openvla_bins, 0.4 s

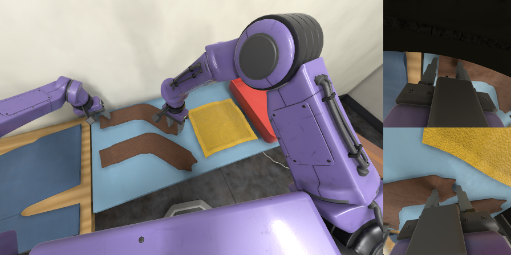R -71 -5 681, -8 57 82, 82 51 -27, 45. L -411 -46 705, -2 37 93, 94 -31 15, 47. Base. Head -10 58. Camera 1380, 0 -53 -85

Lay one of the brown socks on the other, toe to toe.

128 133 136 128 128 128 122 128 133 137 128 128 128 127 128 128 128 128 128
